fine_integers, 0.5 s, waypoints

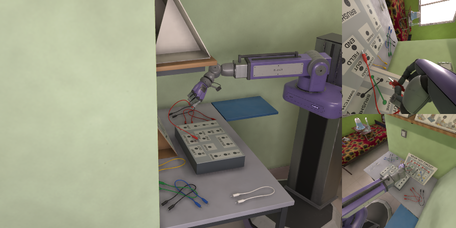R 647 -300 1031, 53 -45 -72, 65 76 1, 0, tips 20 37 104, 19 56 103, 7 32 70, -8 29 64, -17 31 57. Base. Camera 1789 1081 1928, -53 -71 -47, -80 60 0
64746,-30028,103060,8395,22512,-3268,0,1960,3745,10404,1920,5632,10321,666,3250,7029,-790,2904,6392,-1738,3084,5665,0,0,0

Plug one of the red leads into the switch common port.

65378,-36476,92507,5781,21595,-2851,0,2145,5534,9022,2268,4111,9286,661,3219,7068,-867,2851,6335,-1673,3091,5746,-1,1,-1
